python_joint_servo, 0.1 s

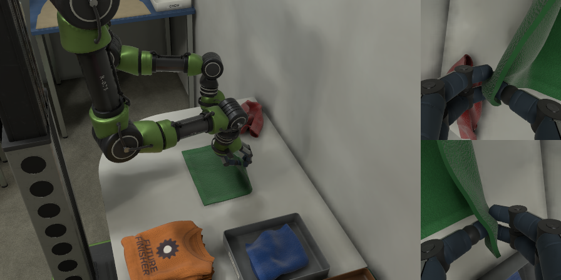R joints -14 -2 88 11 -92 19, 489 -109 132, 52 7 -85, 85 -16 50, 0, tips 0 -4 141, 12 7 144, -12 7 144. L joints -13 2 83 11 -91 18, 515 104 133, 52 -7 -85, -85 -16 -50, 0, tips 0 3 140, 12 -7 144, -12 -5 144. Torso joints 837. Base. Camera 61 -1103 1152, 23 72 -65, 95 -30 0
right.servo_j([-0.238, -0.037, 1.528, 0.189, -1.600, 0.324])
right.gripper.move(0.000)
right.move_thumb(0.000, -0.004, 0.141)
right.move_index(0.012, 0.007, 0.144)
right.move_middle(-0.012, 0.007, 0.144)
left.servo_j([-0.232, 0.032, 1.455, 0.191, -1.596, 0.318])
left.gripper.move(0.000)
left.move_thumb(0.000, 0.003, 0.140)
left.move_index(0.012, -0.007, 0.144)
left.move_middle(-0.012, -0.005, 0.144)
torso.move(0.837)
base.move(0.000, 0.000, 0.000)

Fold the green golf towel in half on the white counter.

right.servo_j([-0.248, -0.067, 1.549, 0.183, -1.576, 0.330])
right.move_thumb(0.000, 0.016, 0.129)
right.move_index(0.012, -0.011, 0.135)
right.move_middle(-0.012, -0.009, 0.135)
left.servo_j([-0.242, -0.001, 1.482, 0.189, -1.575, 0.325])
left.move_thumb(0.000, -0.016, 0.129)
left.move_index(0.012, 0.011, 0.135)
left.move_middle(-0.012, 0.011, 0.135)
